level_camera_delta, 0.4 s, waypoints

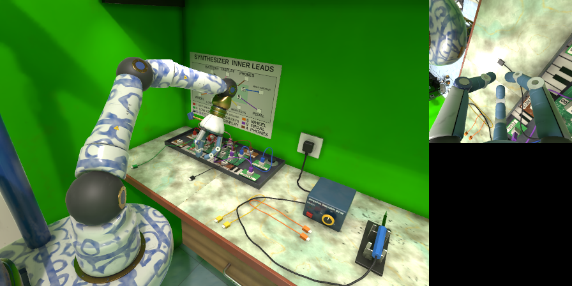R -33 454 760, -33 88 -33, 61 47 64, 19, tips 0 -18 147, 15 9 146, -15 9 146. Base. Camera 1427, 1 47 88, 100 -3 0

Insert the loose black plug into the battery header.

R497531492486501512501t500500500i501500500m499500500
